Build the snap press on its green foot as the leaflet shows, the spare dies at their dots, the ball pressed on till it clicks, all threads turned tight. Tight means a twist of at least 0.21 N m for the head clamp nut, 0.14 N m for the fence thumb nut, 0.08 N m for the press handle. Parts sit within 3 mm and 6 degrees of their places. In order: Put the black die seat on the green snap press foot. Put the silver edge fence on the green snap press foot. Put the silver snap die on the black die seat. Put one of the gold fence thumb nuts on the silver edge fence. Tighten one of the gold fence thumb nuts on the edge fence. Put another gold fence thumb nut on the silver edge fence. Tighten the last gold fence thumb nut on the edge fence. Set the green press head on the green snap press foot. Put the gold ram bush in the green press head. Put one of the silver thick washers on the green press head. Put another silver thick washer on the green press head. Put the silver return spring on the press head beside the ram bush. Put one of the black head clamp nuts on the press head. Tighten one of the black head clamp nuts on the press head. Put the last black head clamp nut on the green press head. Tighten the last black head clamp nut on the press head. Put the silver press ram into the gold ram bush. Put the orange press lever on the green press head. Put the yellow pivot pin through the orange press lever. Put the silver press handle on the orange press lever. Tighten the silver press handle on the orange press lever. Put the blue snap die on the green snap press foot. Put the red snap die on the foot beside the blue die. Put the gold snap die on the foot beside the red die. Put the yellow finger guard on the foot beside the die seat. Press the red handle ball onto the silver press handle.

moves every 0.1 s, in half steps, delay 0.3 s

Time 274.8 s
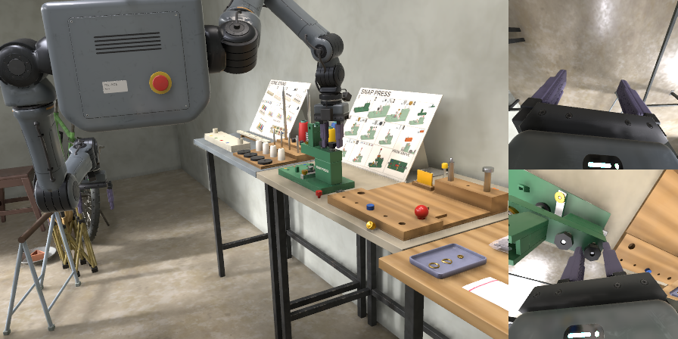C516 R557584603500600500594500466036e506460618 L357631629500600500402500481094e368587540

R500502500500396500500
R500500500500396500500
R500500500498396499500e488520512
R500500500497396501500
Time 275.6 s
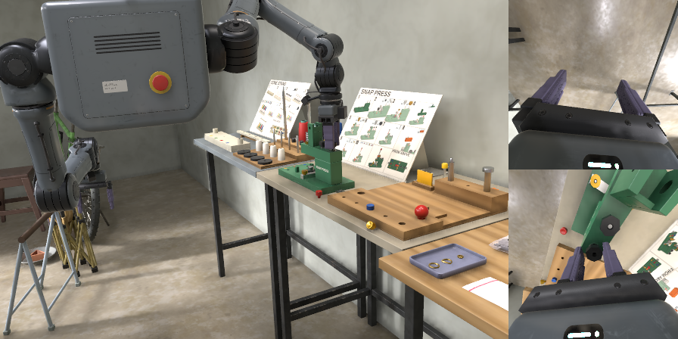C516 R557583603500600499528500596036e500470624 L357631629500600500402500481094e368586540

R500500500500438500464
R500500500500466500500
hold
hold
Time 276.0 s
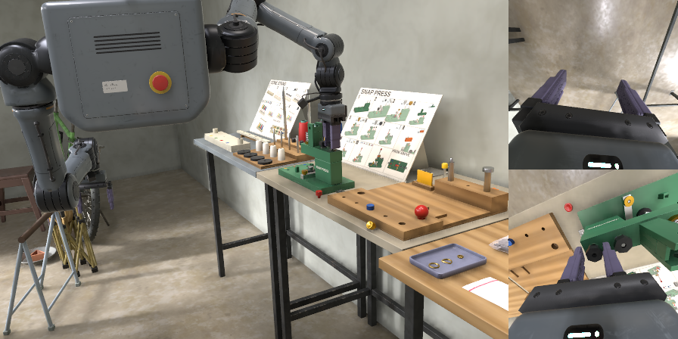C516 R557583603501600500460500592036e498474626 L357631629500600500402500481094e368586540

hold
hold
hold
hold
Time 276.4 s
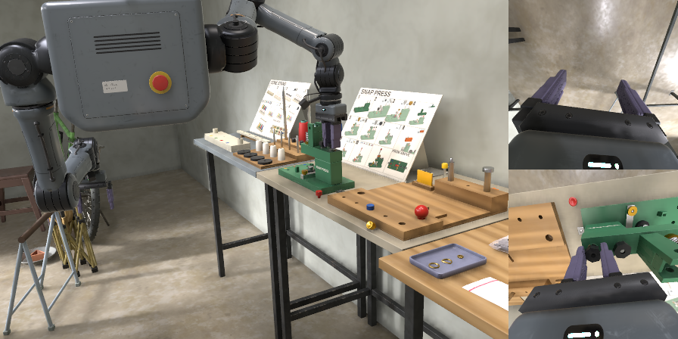C516 R557583604500600500452500588028e498474626 L357631629500600500402500481094e368586540

R502500496500526500500
R502500496500554500500
R502500496500578500500e511480490
R502502496500596500500
R502502496500604500500
R502502495500606500500e516476488
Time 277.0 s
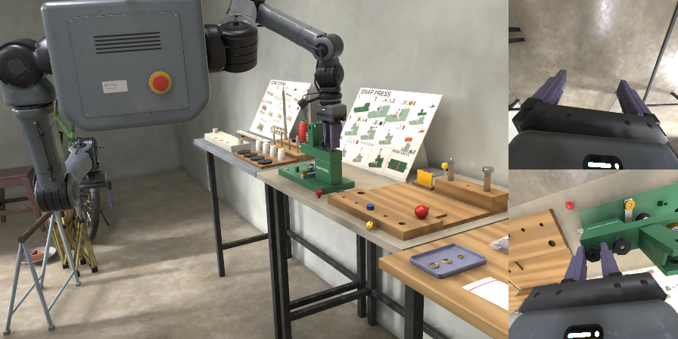C516 R557583604500600500477500597028e499472625 L357631630500600500402500481094e368587540

R502502495500606500500
R502502495500606500500
R502502495500608500500e517476486
R502502495498608499500
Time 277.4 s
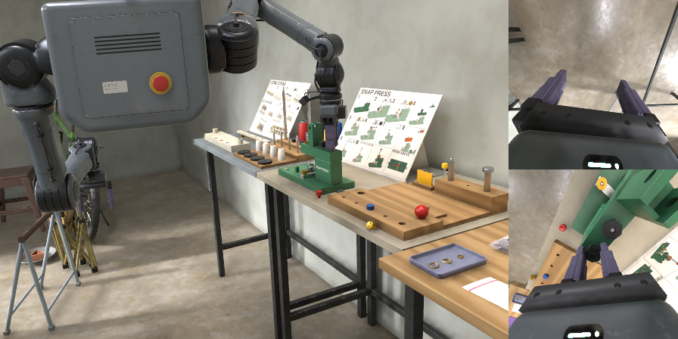C516 R557583604500600500553500585028e502467623 L357631630500600500402500481094e368587540

R501502494498606499500
R501502494500606500500e518478484
R501502494498608499500
R501502494497608501500
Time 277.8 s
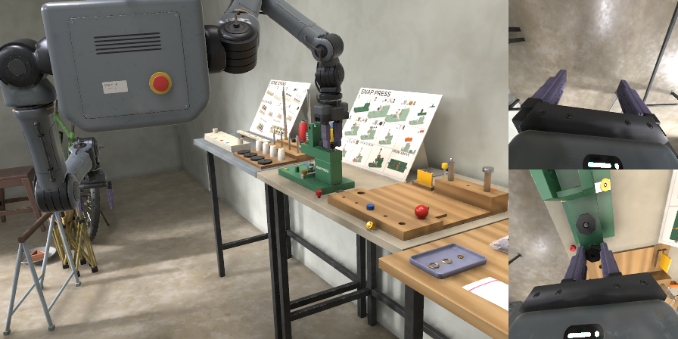C516 R557583604500600500598500520028e505463620 L357631630500600500402500481094e368587540

R501502494499606502500e518478484
R501502494498606499500
R501502494498606499500e520478480
R501502494500606500500
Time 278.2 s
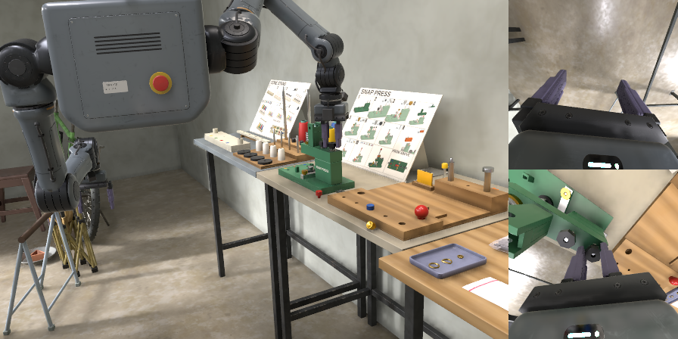C516 R557583604500600500582500443028e509458616 L357631630500600500402500481094e368587540

R501502494500608500500
R501502494498608499500
R500502496497606501500e520482478
R500502496500606500500
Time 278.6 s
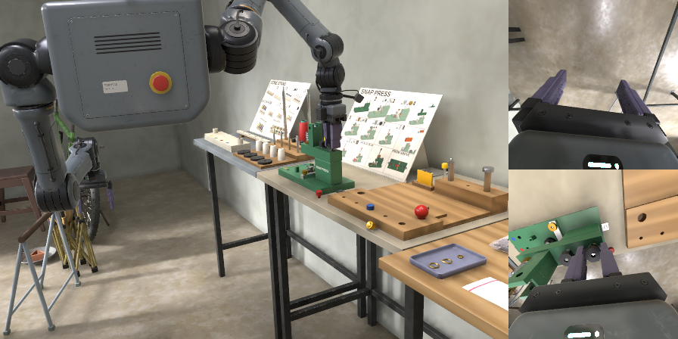C516 R557584604500600500515500401028e513453612 L357631630500600500402500481094e368587540

R500502496500606500500
R500500496498606499500
R500500496498606499500e521484477
R500502496500606500500
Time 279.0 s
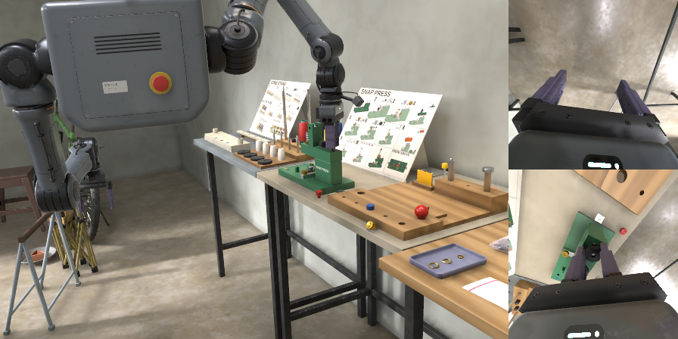C516 R557584604500600500439500421028e517450608 L357631630500600500402500481094e368587540

R502502496500606500500
R502502496500604500500
R502500496500586500500
R502500496500564500510e517494481
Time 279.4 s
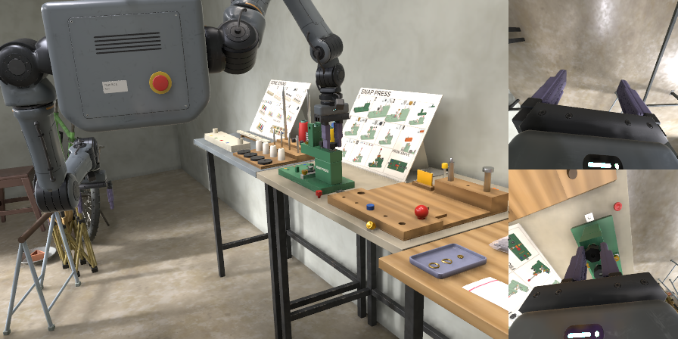C516 R557584604500600500401500489028e521447603 L357631630500600500402500481094e368587540

R502500496500536500508
hold
hold
hold
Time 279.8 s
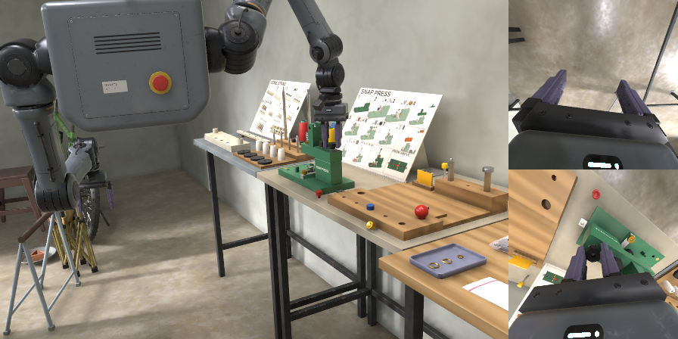C516 R557584604500600500410500543028e524445600 L357631630500600500402500481094e368587540

hold
R499500502500496500500
R500500500500476500500
R500500500500450500500
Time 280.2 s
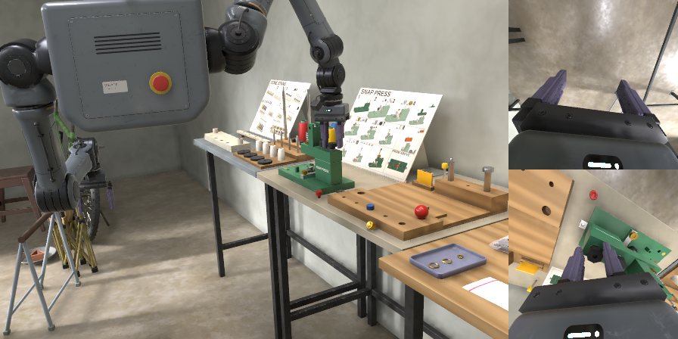C516 R558584603500600500412500547036e524445599 L357631629500600500402500481094e368587540

R500500500500424500500
R500500500500406500500
R500500500499398502500e483512519
R500500500500396500500
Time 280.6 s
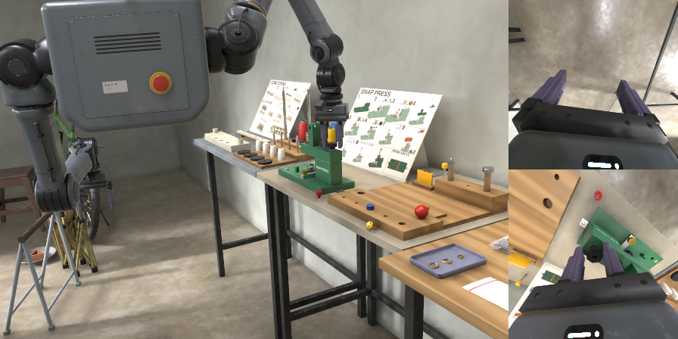C516 R557584603500600500402500521036e522446602 L357631629500600500402500481094e368587540

R500500500500396500500
R500500500500396500500
R500500500500394500500e485514520
R500500500500394500500
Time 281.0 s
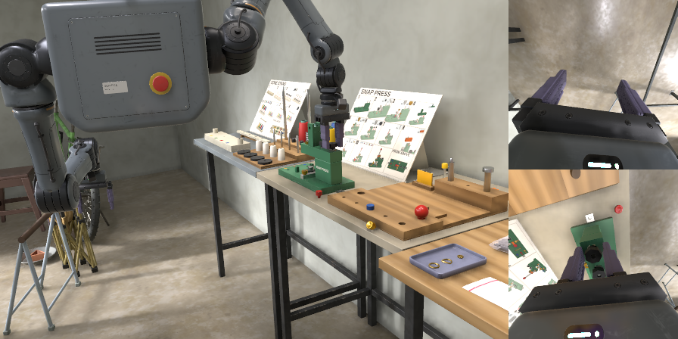C516 R557584603500600500416500446036e517449607 L357631629500600500402500481094e368587540

R502500501500396500500
R500500500499396502500
R500500500501396503500e486516516
R500500500502396501500
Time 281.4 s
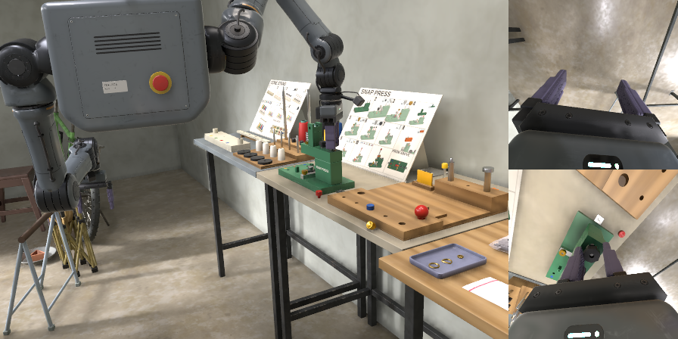C516 R557584603500600499482499402036e513453612 L357631629500600500402500481094e368587540

R500500500500396500500e485516515
R500500500500396500500
R500500500502396501500
R500500500500396500500
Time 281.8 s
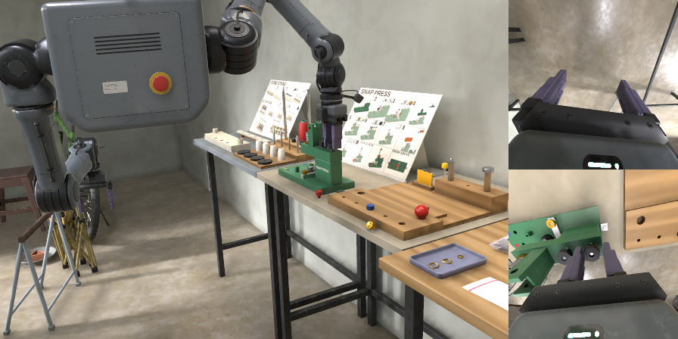C516 R557584603500600499559500419036e509457616 L357631629500600500402500481094e368587540

R500500500500396500500e487520514
R500500500500396500500
R500500500500396500500
R500500500499396502500e492520512
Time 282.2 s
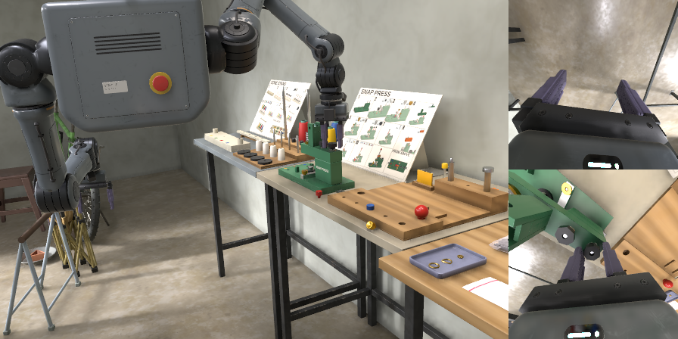C516 R557584603500600499599500486036e506462619 L357631629500600500402500481094e368587540

R500500500501396503500
R500500500502396501500
R500500500500396500500
R500500500500396500500e490520509
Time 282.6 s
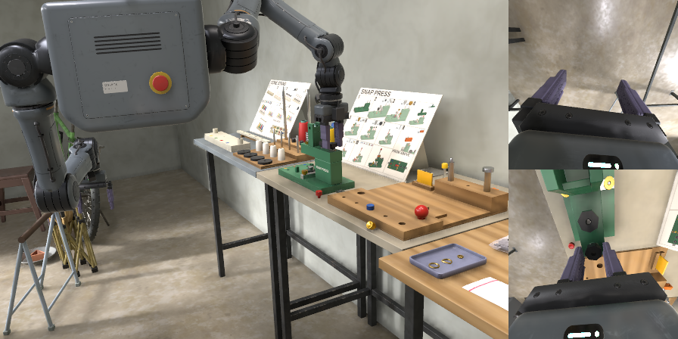C516 R557583603500600499578501562036e503466622 L357631629500600500402500481094e368586540

R500502500500394500500
R501500498500398500500
R500500500500416500500e495514507
R500500500499438502464
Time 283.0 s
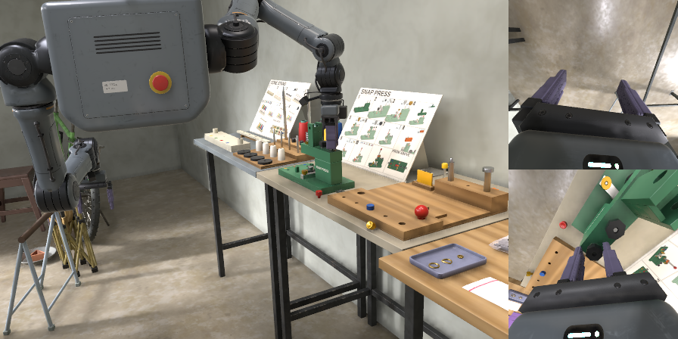C516 R557584603500600500509500600036e500472625 L357631629500600500402500481094e368587540

R500500500499466502500
R500500500500490500500
hold
hold
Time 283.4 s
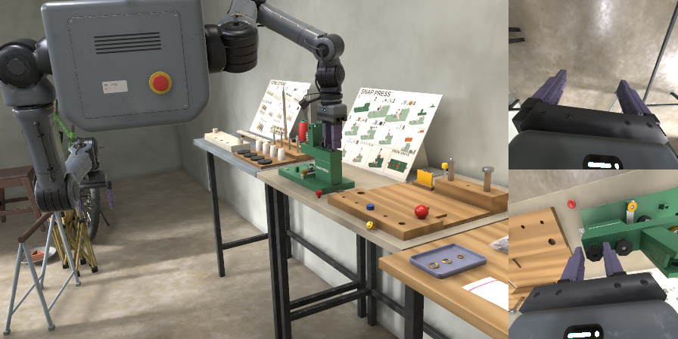C516 R557584603499600499453500588036e499474626 L357631629500600500402500481094e368587540

hold
hold
hold
R502500495498526499500
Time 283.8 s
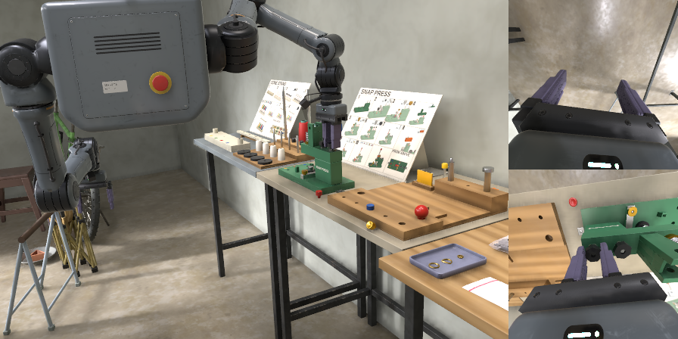C516 R557584604499600500451500587027e499474626 L357631630500600500402500481094e368587540

R502500495498554499500
R502500495498578499500
R502500495498598499500e511476490
R502500495498606499500
R502500495498606499500
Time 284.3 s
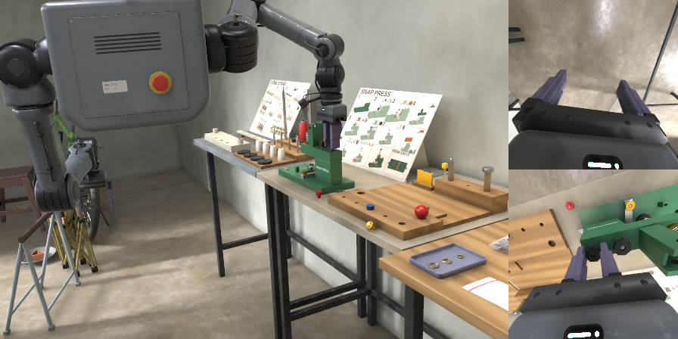C516 R557584604500600500477500597027e500473626 L357631630500600500402500481094e368587540

R502500495498608499500e512476488
R502500495498608499500
R502500495498606499500
R502500495498606499500e513476486
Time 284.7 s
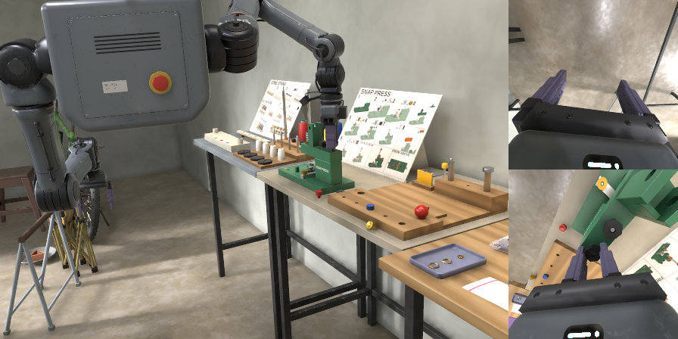C516 R557584604499600500552500585027e503467623 L357631630500600500402500481094e368587540

R502500495498608499500
R502500495498608499500
R503500493498608499500e516478483
R501500492498608499500e517476481
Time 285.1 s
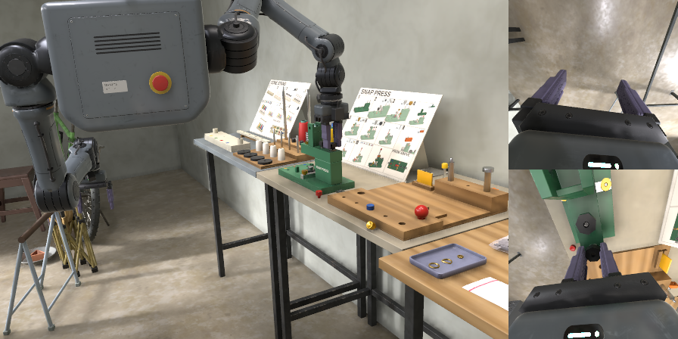C516 R557584604500600500598500521027e505463620 L357631630500600500402500481094e368587540

R501500494498606499500e514478482
R501500494498608499500
R501500494498608499500
R501500494497606501500e520480480
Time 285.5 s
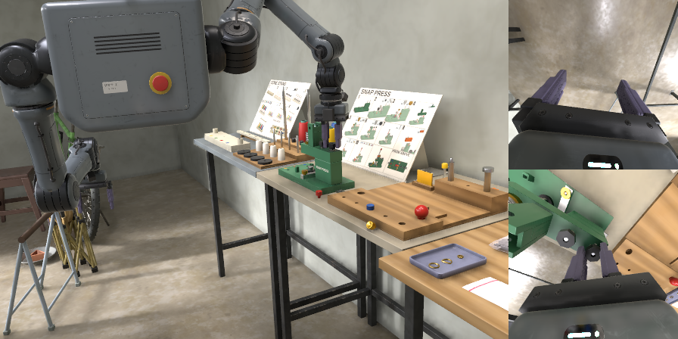C516 R557584604500600501582500443027e509458616 L357631630500600500402500481094e368587540

R501500494497606501500
R501500494498608499500
R501500494498608499500
R501500494498606499500e521482477
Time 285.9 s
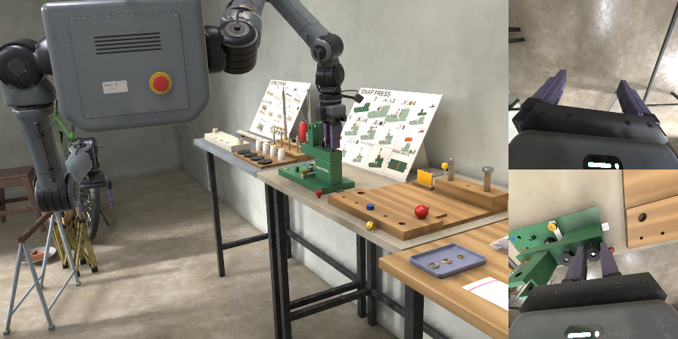C516 R557584604500600500516500401027e512454612 L357631630500600500402500481094e368587540

R501500494498608499500
R501500494500608500500
R502500495500606500500
R502500495500606500500e524486476
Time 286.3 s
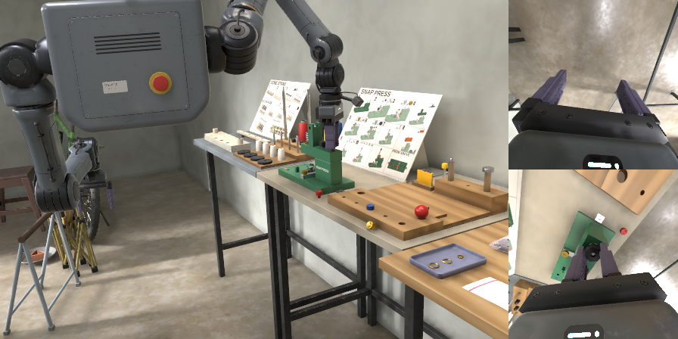C516 R557584604500600500439500421027e516450608 L357631630500600500402500481094e368587540

R502500495500608500500
R502500495500604500500
R502500495500586500500
R502500495500566500510
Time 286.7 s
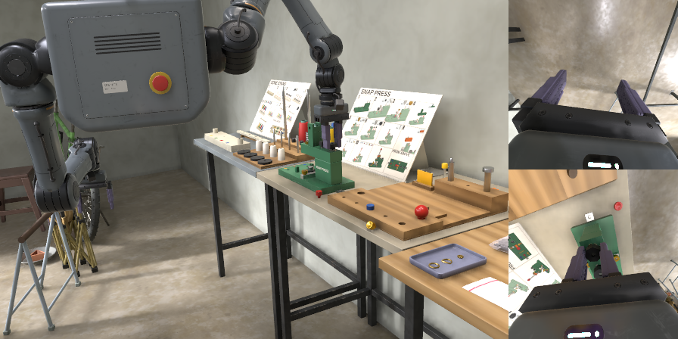C516 R557584604501600500401501489027e521447603 L357631630500600500402500481094e368587540

R502500495500538500509e514494484
hold
hold
hold
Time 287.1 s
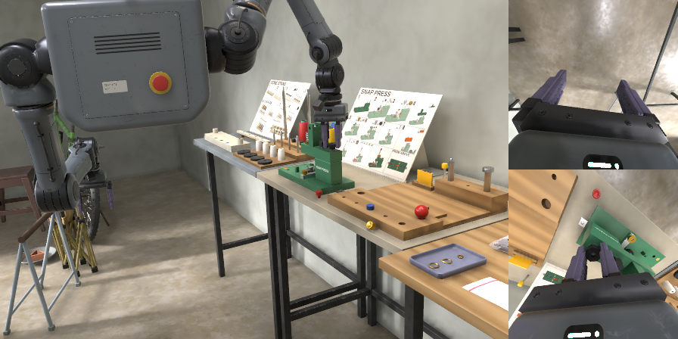C516 R557584604501600500411501545027e524445600 L357631630500600500402500481094e368587540

hold
R499500502500496500500
R500500500499476502500
R500500500499452502500
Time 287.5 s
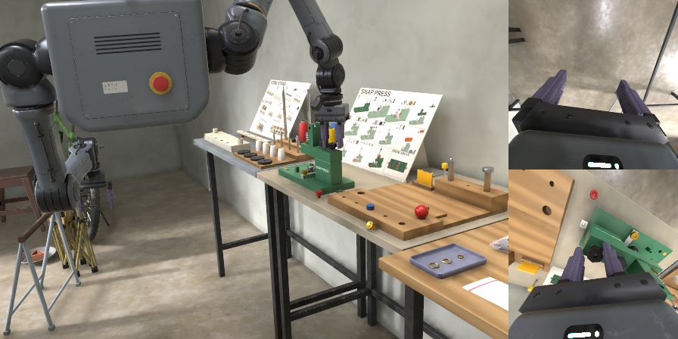C516 R558584603501600500412501547036e524445599 L357631629500600500402500481094e368587540

R500500500500424500500
R500500500500404500500
R498500499500398500500e482510521
R500500500500396500500
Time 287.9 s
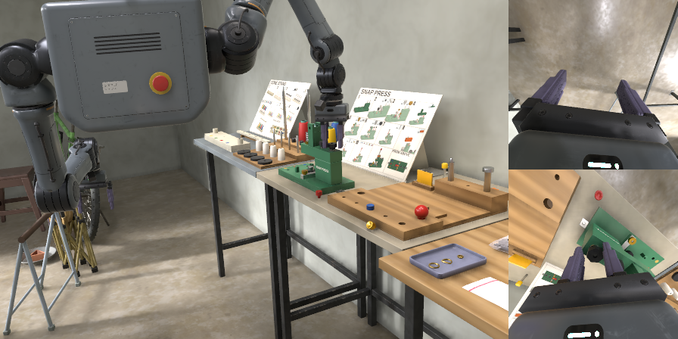C516 R558584603500600500402500522036e522447602 L357631629500600500402500481094e368587540

R500500500500396500500
R500500500500396500500
R500498500500396500500e483514519
R500500500500396500500
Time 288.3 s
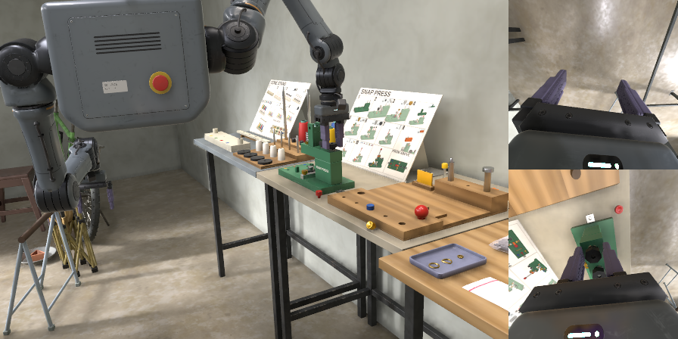C516 R558584603500600500416500446036e517450607 L357631629500600500402500481094e368587540

R500500500500396500500
R500500500499394502500e484516517
R500500500499394502500
R501500498500396500500
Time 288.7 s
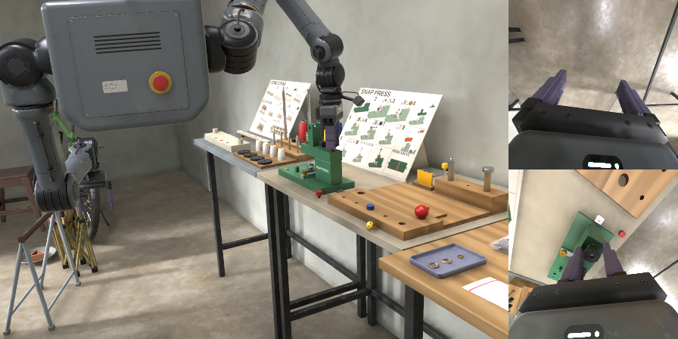C516 R558584603501600500481500402036e513453612 L357631629500600500402500481094e368586540

R500500500500396500500e484518517
R500500500500396500500
R500500500500396500500
R500500500500396500500e487518514
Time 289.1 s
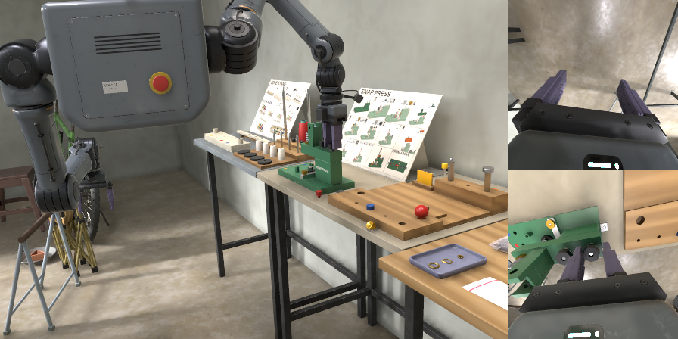C516 R558584603500600500558500419036e509457616 L357631629500600500402500481094e368587540

R500500500500396500500
R500500500500394500500
R500500500499394502500
R500500500499396502500e491518511
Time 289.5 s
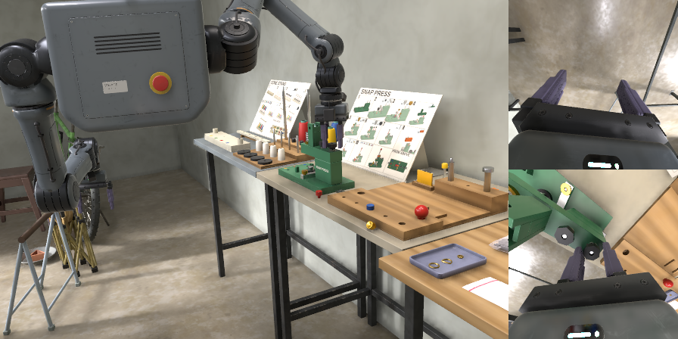C516 R557584603501600500599499486036e506462619 L357631629500600500402500481094e368587540

R500500500500396500500
R500498500500396500500
R500500500500396500500e491520511
R500500500499396502500
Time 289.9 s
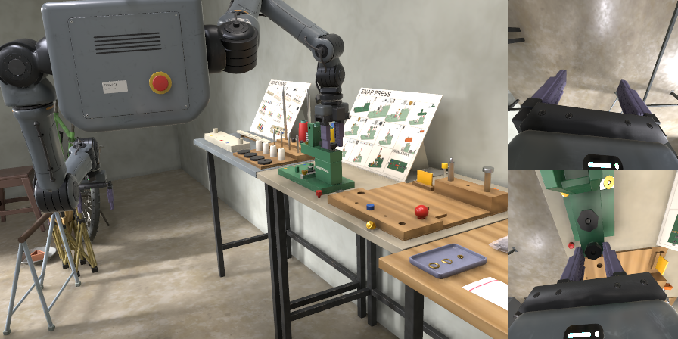C516 R558584603500600500578500562036e503467622 L357631629500600500402500481094e368587540

R500500500499396502500
R500500500500398500500e490520509
R500500500500416500500
R501500498500438500464
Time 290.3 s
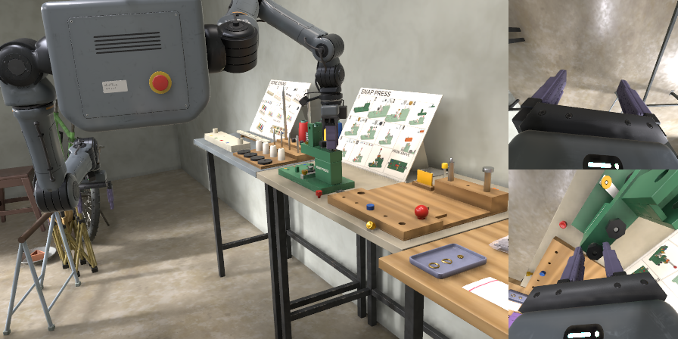C516 R558583603500600500509500600036e500472625 L357631629500600500402500481094e368586540

R501500498500466500500
hold
hold
hold
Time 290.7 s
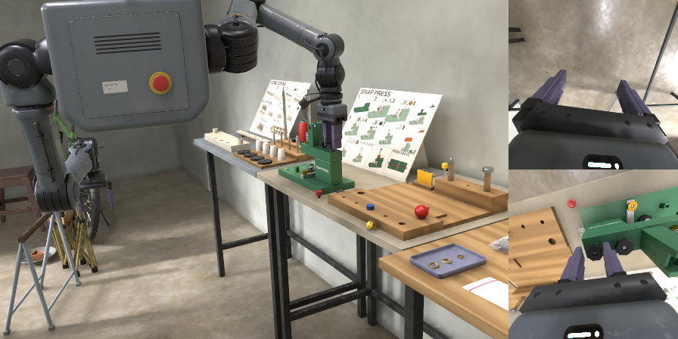C516 R558583603501600500453500589036e499475626 L357631629500600500402500481094e368587540

hold
hold
hold
R503500493498526499500
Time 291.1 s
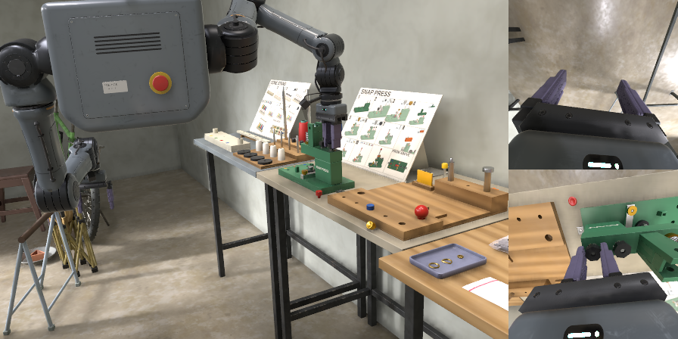C516 R557583604500600501452500588028e499475626 L357631630500600500402500481094e368587540

R503500493498554499500
R503500493498580499500e510480491
R503500493498598499500e512474488
R503500493498604499500e512476488
R501500492498606499500
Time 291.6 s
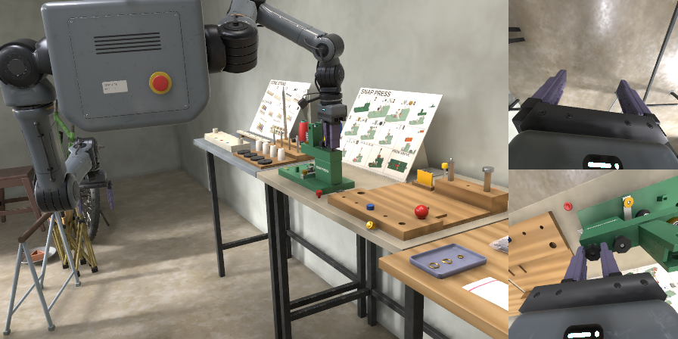C516 R557583604500600500486500599028e500472625 L357631630500600500402500481094e368587540

R501500492497608501500
R501500492497608501500
R501500492498608499500e515474485
R501500492498608499500e516472483
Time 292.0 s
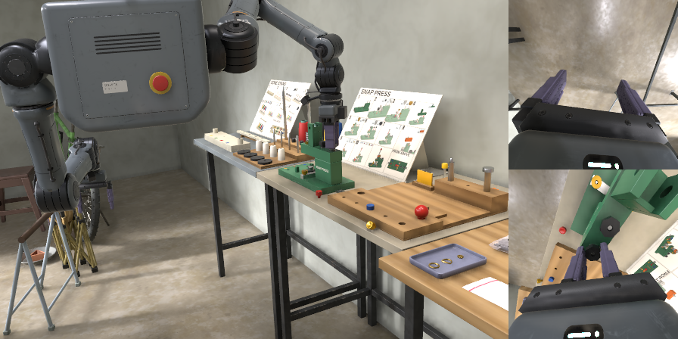C516 R557583604500600500561500579028e502468623 L357631630500600500402500481094e368587540

R501500492498608499500e515478485
R501500492498608499500e515480485
R501500492498608499500e516480483
R501500492498606499500e516480483
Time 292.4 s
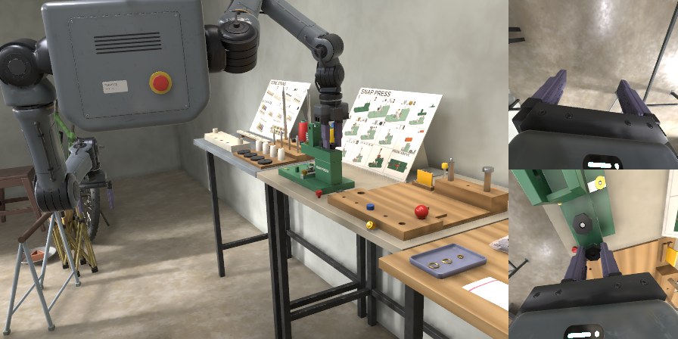C516 R557583604500600500599500510028e505462620 L357631630500600500402500481094e368587540

R501500492498606499500e516480483
R501500492498608499500e519480482
R501500492498608499500
R501500492498608499500
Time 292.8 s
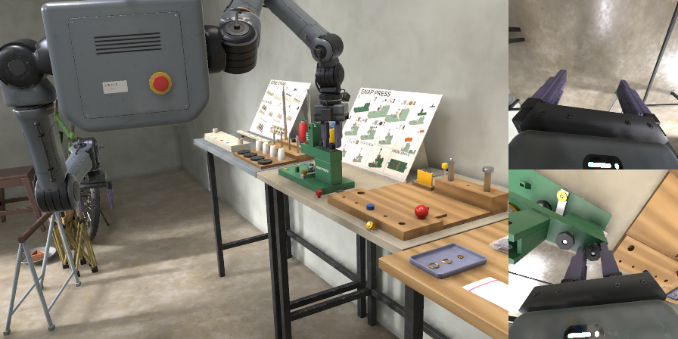C516 R557584604500600500576500436028e508458616 L357631630500600500402500481094e368587540

R501500492498608499500
R501500492498608499500e520480478
R501500492498608499500e522480475
R501500492498608499500e520482478
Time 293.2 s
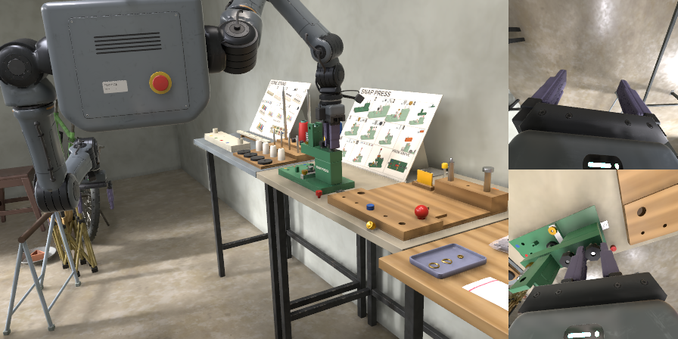C516 R557584604500600500506500400028e512454613 L357631630500600500402500481094e368587540

R502500490498608499500e520484478
R502500490498606499500e520484478
R502500490498608499500e519486478
R502500490498608499500e519486478
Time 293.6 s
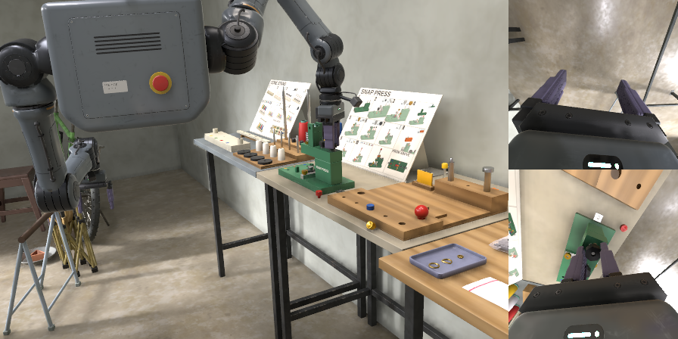C516 R557584604500600500431500427028e517450608 L357631630500600500402500481094e368587540

R502500490498608499500e521486477
R502500490496604498500e521486477
R502500490496586498500
R502500490498566499510
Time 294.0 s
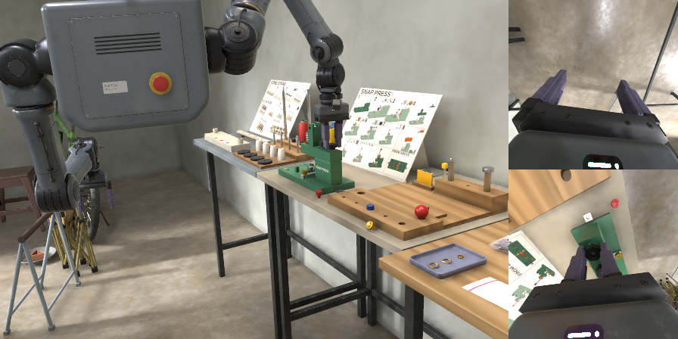C516 R557584604500600500400500499028e521447603 L357631630500600500402500481094e368587540

R502500490498538499508
hold
hold
R501500494498502499500
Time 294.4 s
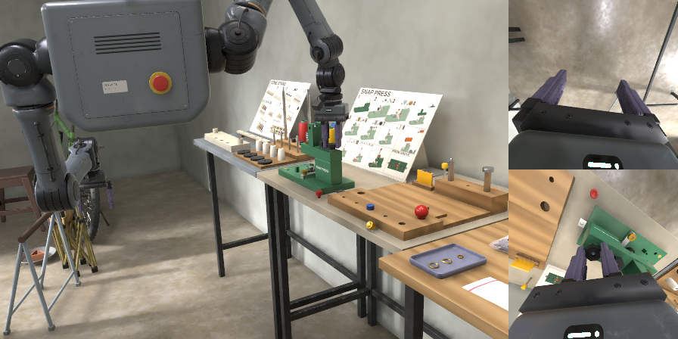C516 R557584604500600500411500546028e524445600 L357631630500600500402500481094e368587540

hold
R499500502500498500500
R500500500500478500500
R500500500500452500500
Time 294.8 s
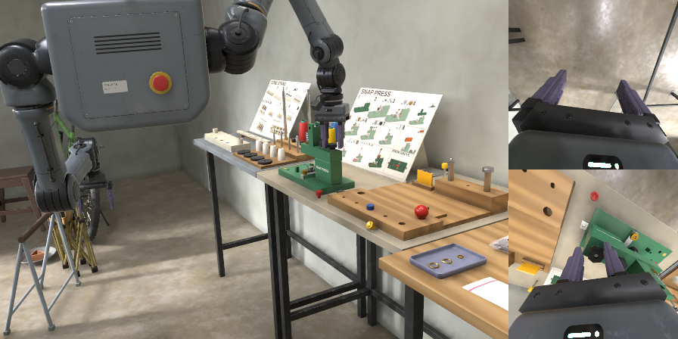C516 R558584603500600499412501547036e524445600 L357631629500600500402500481094e368587540

R500500500499426502500
R500500500499410502500
R500500500500402500500e483510519
R500500500500400500500
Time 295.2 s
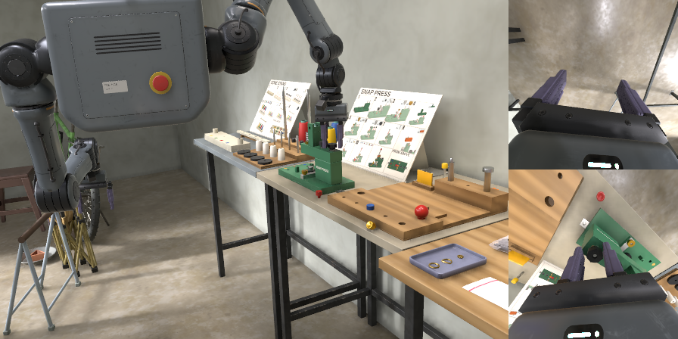C516 R557584603500600499401500514036e522447602 L357631629500600500402500481094e368587540

R500500500499400502500
R500500500499400502500
R500500500500400500500
R500500500502400501500e485512515
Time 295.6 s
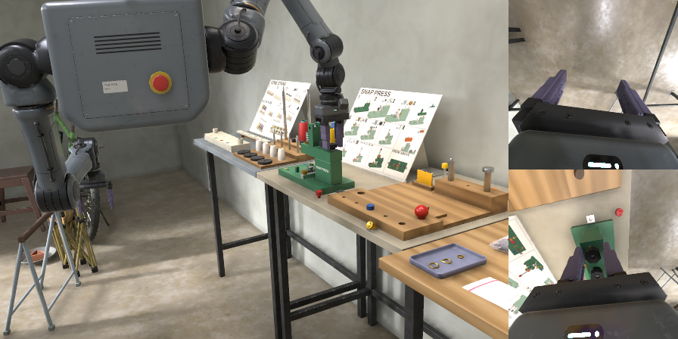C516 R557584603500600499419499441036e517449607 L357631629500600500402500481094e368587540

R500500500501400503500
R498500499499402502500
R498500499500400500500
R498500499499400502500e486514516
